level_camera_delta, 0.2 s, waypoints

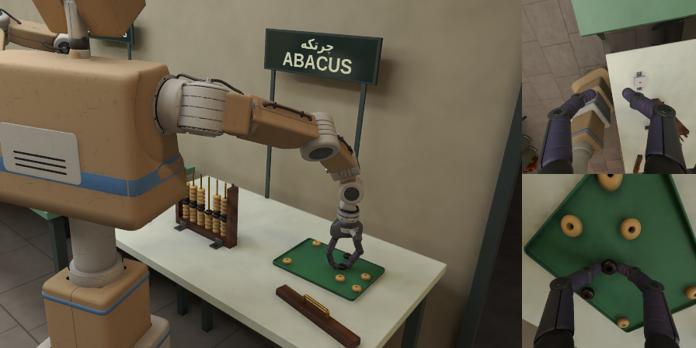R 267 692 1125, 0 100 0, -99 0 -16, 21, tips 0 -19 146, 0 19 146. L -557 428 1376, 0 100 0, 73 0 69, 39, tips 0 28 146, 0 -28 147. Base. Camera 712, 2 35 94, 100 -4 0

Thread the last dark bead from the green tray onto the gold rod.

R497477502500500500485t500505499i500494498 L501500500500500500499t500499500i500500500 B500500500
